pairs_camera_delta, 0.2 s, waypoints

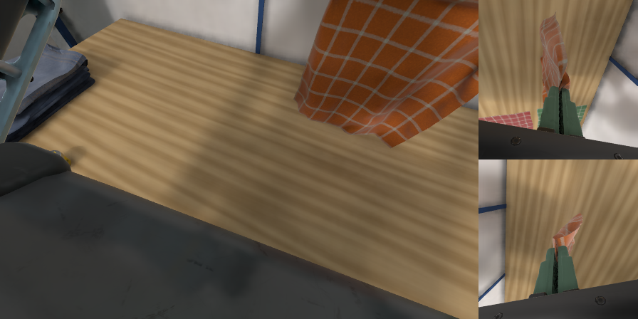R 392 -196 231, 4 30 95, 2 95 -30, 3. L 176 -267 278, 35 42 83, 52 -83 20, 2. Base. Head 20 58. Camera 1273, 0 -53 -85

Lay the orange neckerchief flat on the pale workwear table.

R: position x=+2 y=+0 z=+1 rotation rx=-0.3 ry=+0.5 rz=-0.1 grip=-3 | L: position x=-2 y=-2 z=+2 rotation rx=+0.3 ry=-0.4 rz=+0.3 grip=-1 | base forward=-10 left=-26 turn_left=-1.1 | head pan=-0.1 tilt=-0.1
